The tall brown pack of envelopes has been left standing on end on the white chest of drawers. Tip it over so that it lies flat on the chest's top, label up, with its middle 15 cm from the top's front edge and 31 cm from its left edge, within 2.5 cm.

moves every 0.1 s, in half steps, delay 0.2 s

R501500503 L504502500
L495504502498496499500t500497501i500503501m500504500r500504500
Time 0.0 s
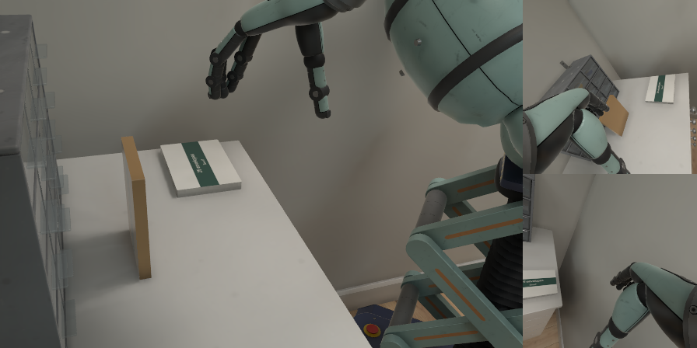C532 R520551494500600500410500543096t515488623i521606624m504606625r487607622e595530542 L504557381499600500590501457096t515512623i521394624m504394625r487393622e571556319

L480510507496490500500t500493501i500507501m500507500r500507500
L465516512493480501500t500490501i500510501m500510500r500510500
L451522514489472500500t500489500i500511500m500511500r500511500
L442526519487468501500t500489500i500510500m500511500r500511500
L437528522488468502500t500489500i500510500m500511500r500511500
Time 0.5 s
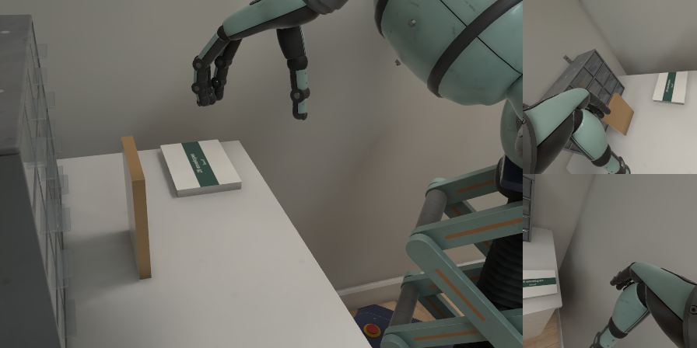C532 R520551494500600500410500543096t515488623i521606624m504606625r487607622e595530542 L499559383499600497593500464089t515505624i521402626m504400625r487400622e573548320

L438530520488468502500t500489500i500510500m500511500r500511500
L438528520488468504500t500489500i500511500m500511500r500511500
L437528522488468504500t500494500i500502500m500501500r500505500
L437528522487468501500t501480497i500510499m500505499r500504500
L438528520487470501500t500501500i500502500m500502500
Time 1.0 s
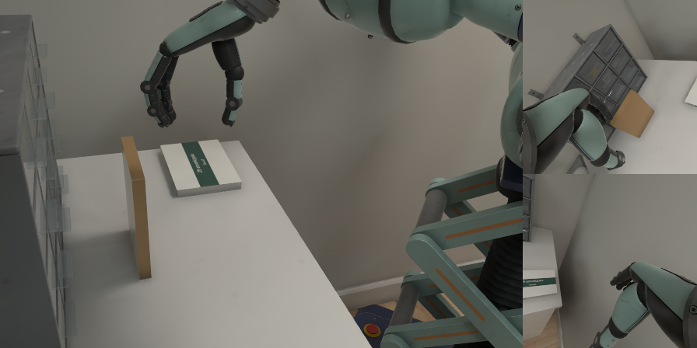C532 R520551494500600500410500543096t515488623i521606624m504606625r487607622e595530542 L480567388502599484600497497053t515487624i521419626m504419625r488419622e568526335

L437528522488470504500t500501500i500501500m500501500r500502500e421490597
L442526519488472504500i500498500m500502500e419514586
L451522514490476503500e428522576
R501502503 L462516513493480501500i500501500m500502500e441522564
L474512511495486502500e452522554
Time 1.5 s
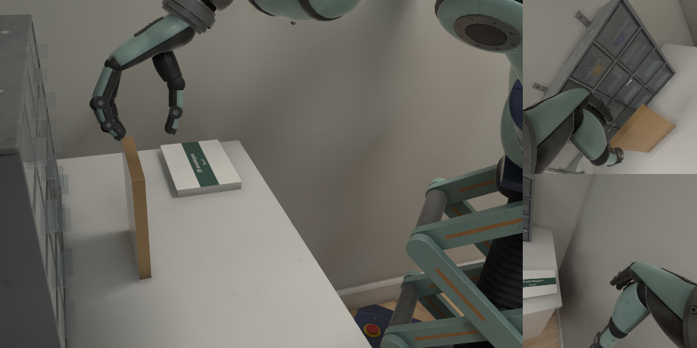C532 R520551494500600500410500543096t515488623i521606624m504606625r487607622e595530542 L465574392508596474597498522048t515484624i521422625m504420625r488421622e553519356

L484508507496492500500e466518540
hold
hold
hold
hold
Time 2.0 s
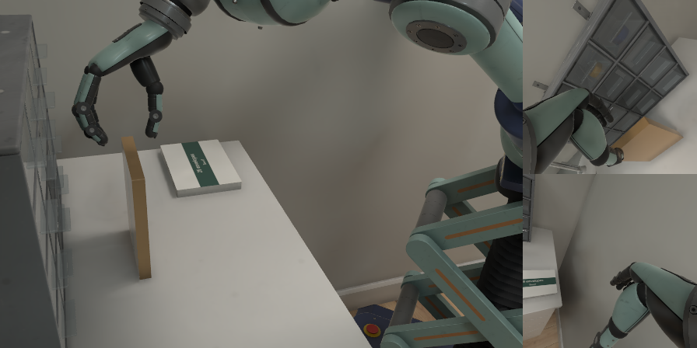C532 R520551494500600500410500543096t515488623i521606624m504606625r487607622e595530542 L458577394510595471594500534047t515484624i521423625m504422625r488422622e545522364

hold
hold
L503498503
hold
hold
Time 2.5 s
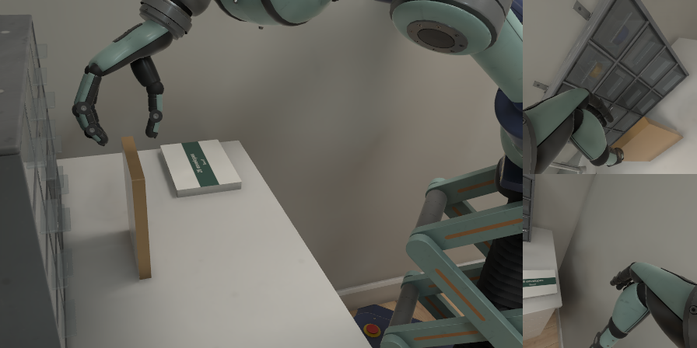C532 R520551494500600500410500543096t515488623i521606624m504606625r487607622e595530542 L458577393510595471594500533047t515484624i521423625m504422625r488422622e545522364

L501500503
L502508501
L504518500t500499500i500502500m500501500r500502500e479520509
L505530498i500501500m500501500r500503500
L503538499t500494500i500503500m500501500r500506500
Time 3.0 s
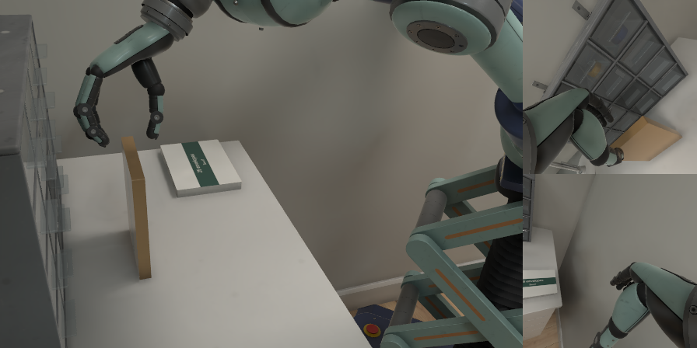C532 R520551494500600500410500543096t515488623i521606624m504606625r487607622e595530542 L459578394510595471594500533046t515484624i521423625m504422625r488422622e545522364

L501542503500502500500t500498500m500502500r500502500
L501540503t500496500i500505500m500505500r500504500
L502534501t500496500i500505500r500505500
L502524501i500505500m500505500
L501512503t500496500m500504500
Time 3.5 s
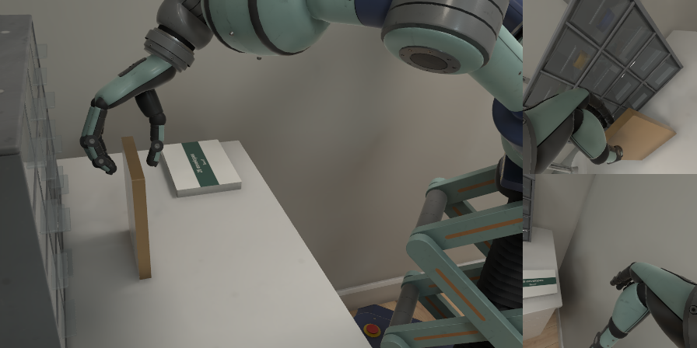C532 R520551494500600500410500543096t515488623i521606624m504606625r487607622e595530542 L459589393510595471595500533038t515480624i521427625m504426625r488427622e543526361

Lt500499500i500501500m500501500
Lt500495499i500504499m500501500
Lt499499500i500502500m500502500r500501500
Lt499496500i500504500m500505500r500505500
Li500503500
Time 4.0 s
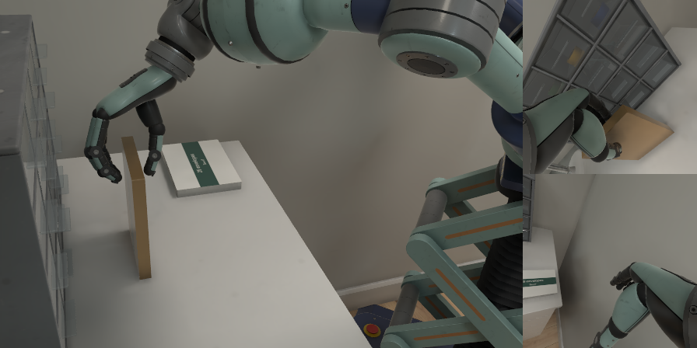C532 R520551494500600500410500543096t515488623i521606624m504606625r487607622e595530542 L459591393510595471595500533028t516475624i521433625m504430625r488431622e543527361

Lt500497500i500504500m500505500r500505500
Lt500496500i500504500m500505500r500504500
hold
Lt500496500i500502500
Lt500499500
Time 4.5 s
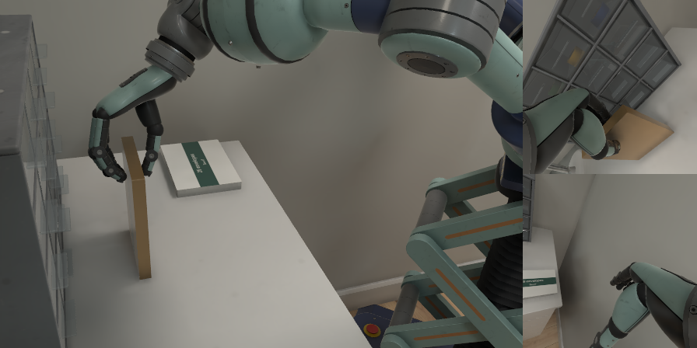C532 R520551494500600500410500543096t515488623i521606624m504606625r487607622e595530542 L459591393510595471595500533018t515471624i521438625m504437625r488438622e543527361

Lt501495498i500503499m500502499
Lt501494498i500504499r500505500
hold
Lr500505500
Lt500495499r500501499
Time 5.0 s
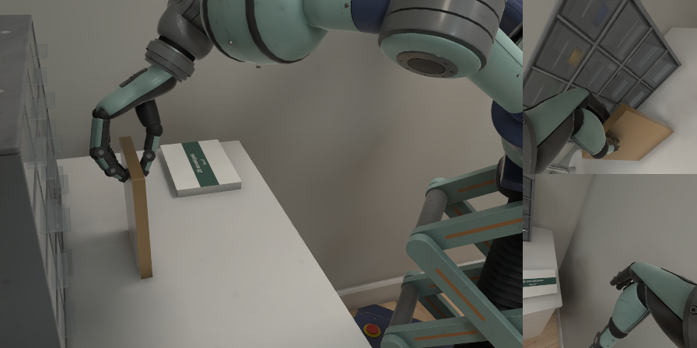C532 R520551494500600500410500543096t515488623i521606624m504606625r487607622e595530542 L459591393510595471595500533013t515468623i521440625m504439625r488440622e543527361

Lt499495499r500502499
Lm500501500
L504498502499500502500i500504499r500501500
L515496506497500507500
L529494510494500515500
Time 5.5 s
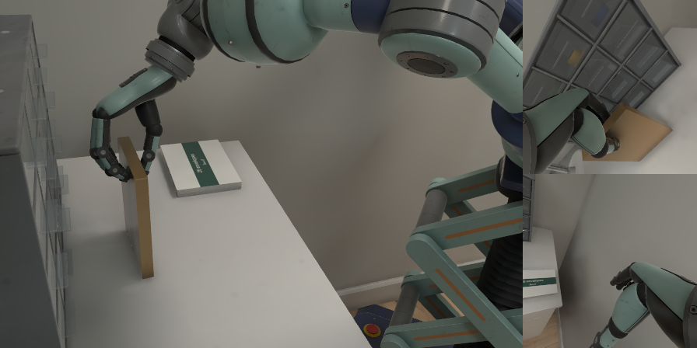C532 R520551494500600500410500543096t515488623i521606624m504606625r487607622e595530542 L459591393510595471595500532013t516468624i521440625m504440625r487442622e543527361

L541496515492502520500
L551502517492502525500
L556506517490500530500e498500504
L555510518489500532500e489512506
L555516518490498529500e481508520
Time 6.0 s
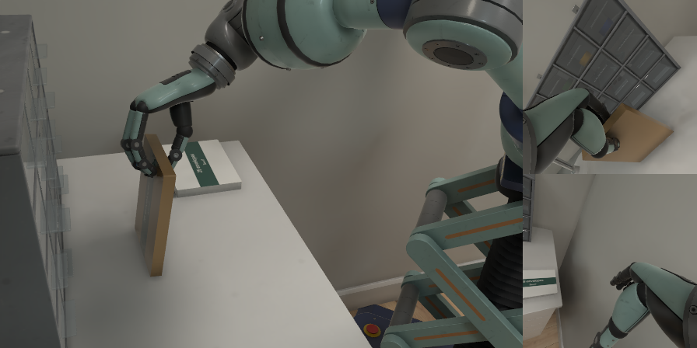C532 R520551494500600500409500543096t515488623i521606624m504606625r487607622e595530542 L467591396495594466594516531013t515468624i521440625m504440625r487442622e547524358

L553518518492494525500
L553522519495492522500
L553530519498492521500t499496499i500502499m500501500
R500500504 L551536519501492520500t500498500i500501500
L549540518501492518500t500499500i500499500m500499500r500499500
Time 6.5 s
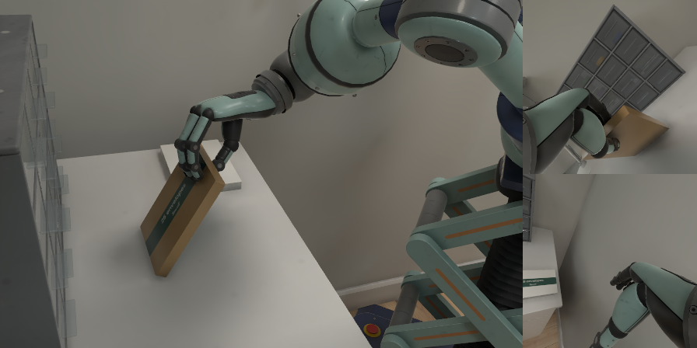C532 R520551494500600500409500543096t515488623i521606624m504606625r487607622e595530542 L483596401470586458584544532013t515468624i521441625m504440625r487442622e546524360

L545544516504492517500t500500499
L540546514505492515500t500498499m500500499r500500501
L534546512505494513500t500498499m500501500r500501500
L528544511507496509500t501500500i500498500m500498500r500498500
L521542511508496508500t500500499i500497500m500496500r500496499
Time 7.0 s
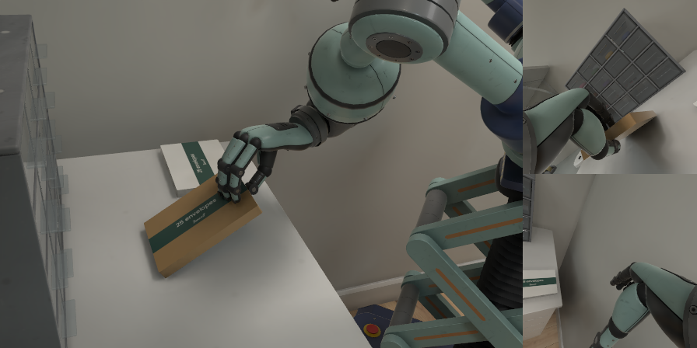C532 R520551494500600500409500543096t515488623i521606624m504606625r487607622e595530542 L495608406459581458573556539017t515471624i521439625m504439625r487441623e537527372

L518538508507496505500t500498499i500498500m500498500
L515532506507498503500t500499499i500497500m500497500r500495499
L510526506506498502500r500497500
L505518504504498502500i500496500m500497500r500495500
L503512503504500500500t501498500i500496500m500497500r500496500
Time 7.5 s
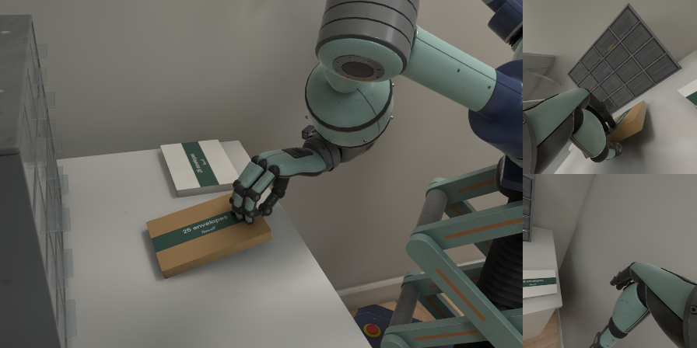C532 R520551494500600500409500543096t515488623i521606624m504606625r487607622e595530542 L500618408455581462567559545028t515476624i521434625m504433625r487436621e531536379

hold
hold
Lt500496500i500502500m500501500r500502500
Lt500492498i500505499m500503499r500505500
Lt500494499i500504500m500502500r500503500
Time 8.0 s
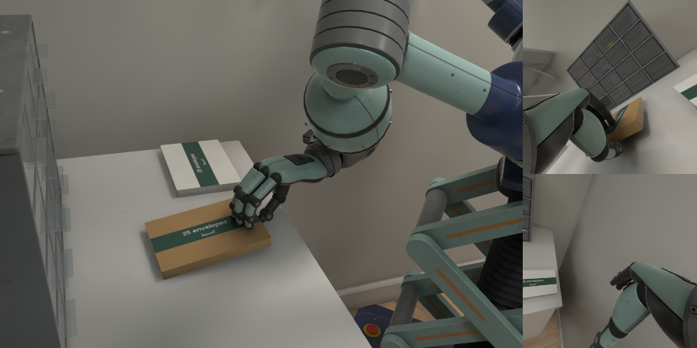C532 R520551494500600500409500543096t515488623i521606624m504606625r487607622e595530542 L500621408455582464567558546031t515476624i521430625m504429625r487431622e529538380

Lt500499500i499500500m500501500r500499500
L502498501t500501500i500498500m500499500r500497500
L504496500t500502500i500498500r500496500
L508496501t501500500i500499500m500501500r500499500
L511496505m500501500r500499500
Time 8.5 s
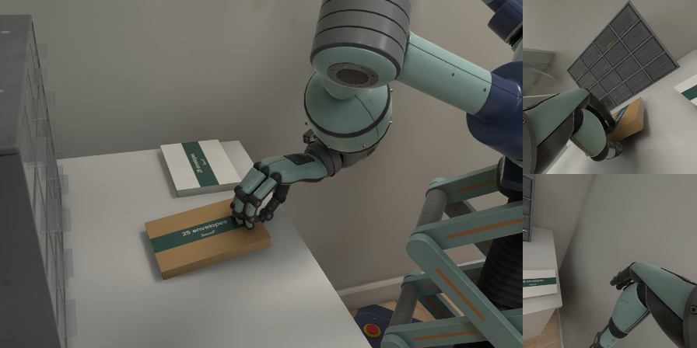C532 R520551494500600500409500543096t515488623i521606624m504606625r487607622e595530542 L500620408455582464567558546030t515475624i521430625m504429625r487432622e529538380

L511492505t500501500i500498500m500498500r500498500
L509484504502500494500t500506500i500494500m500494500r500493500
L504472500507500488500t499502500i500498500m500498500r500498500
L495456496512498481500t499504500i500497500m500497500r500496500
L488442493517498475500t500505500i500495500m500495500r500495500
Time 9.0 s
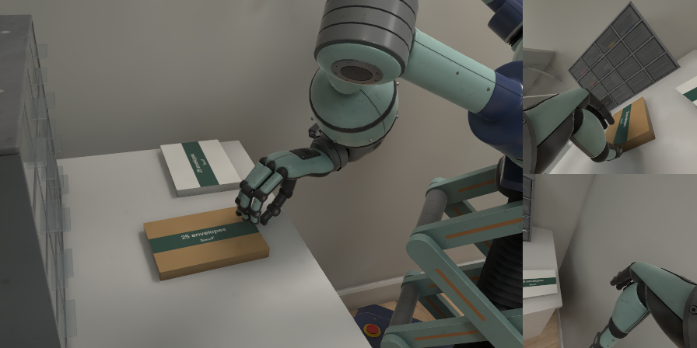C532 R520551494500600500409500543096t515488623i521606624m504606625r487607622e595530542 L503618408456583465568556547035t516477624i521428625m504427625r487429622e530536379

L485438494520500473500t500508500i500492500m500492500r500492500
L485442494518502473500i500495500m500495500
L487456495514500477500
L490470498510500487500
L496486500503500493500
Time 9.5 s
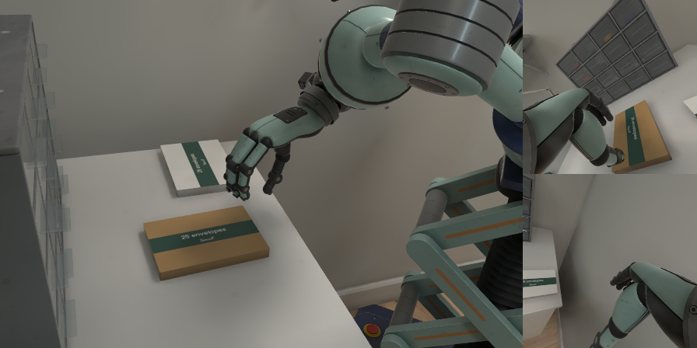C532 R520551494500600500409500543096t515488623i521606624m504606625r487607622e595530542 L500603407478595480579530554052t515486625i521420625m504419625r487419622e543530357

hold
hold
R498498499
R494496493e493498486
R493496486e495492481
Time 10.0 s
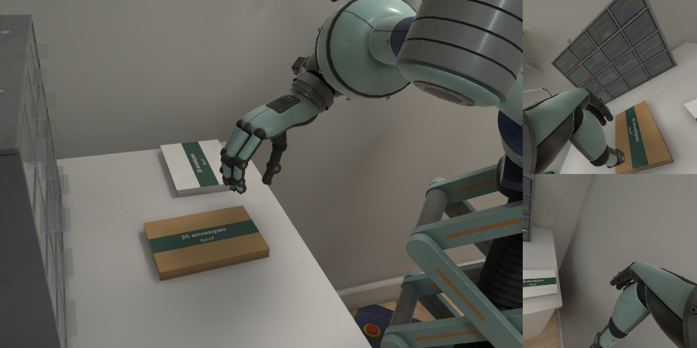C532 R520551494500600500410500543096t515488623i521606624m504606625r487607622e595530542 L499600407482597483580524555052t515487625i521420625m504419625r487419622e546530352

R496494483e492494482
R501494487e492500488 L504496495502500501500
hold
R502500501
L502500501
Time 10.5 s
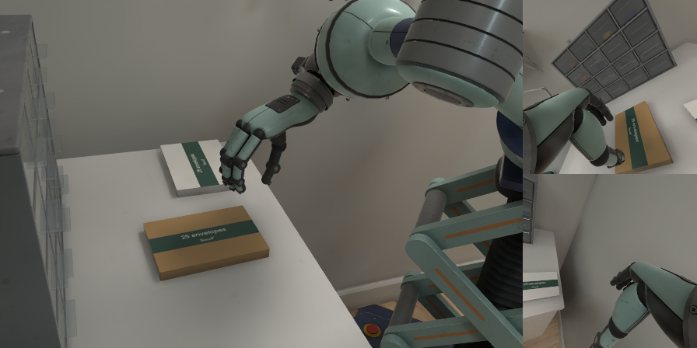C532 R518550491500600500410500543096t515488623i521606624m504606625r487607622e596526539 L499600407482597483580524555052t515487625i521420625m504419625r487419622e546530352

hold
hold
R505498498
R506498496
R505496498
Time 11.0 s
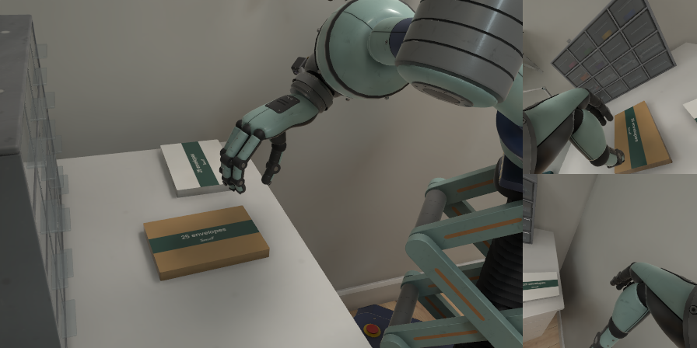C532 R518550491500600499410500543096t515488623i521606624m504606625r487607622e596526539 L499601407482597483580524555052t515487625i521420625m504419625r487419622e546530352

hold
hold
hold
hold
hold
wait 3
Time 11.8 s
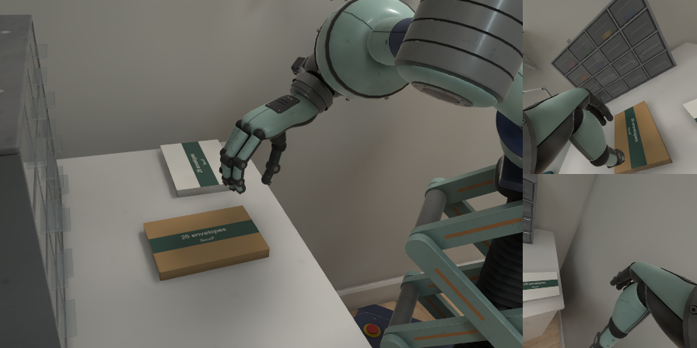C532 R518550491500600499410500543096t515488623i521606624m504606625r487607622e596526539 L499601407482597483580524555052t515487625i521420625m504419625r487419622e546530352

hold
hold
hold
hold
hold
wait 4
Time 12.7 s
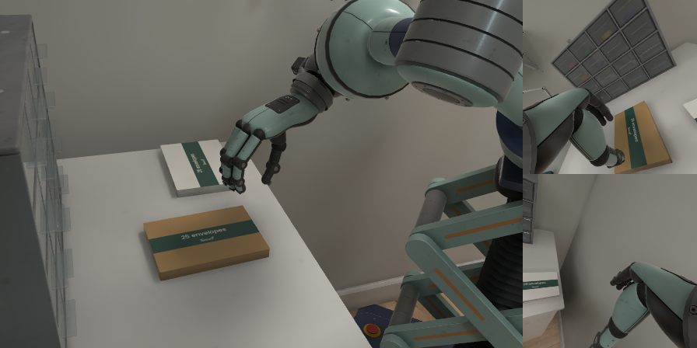C532 R518550491500600499410500543096t515488623i521606624m504606625r487607622e596526539 L499601407482597483580524555052t515487625i521420625m504419625r487419622e546530352

hold
hold
hold
hold
hold
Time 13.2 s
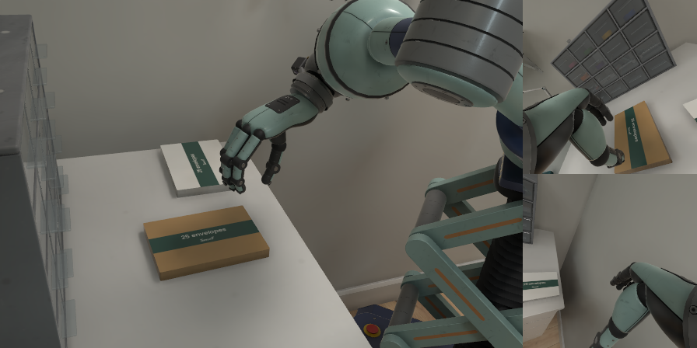C532 R518550491500600499410500543096t515488623i521606624m504606625r487607622e596526539 L499601407482597483580524555052t515487625i521420625m504419625r487419622e546530352

done
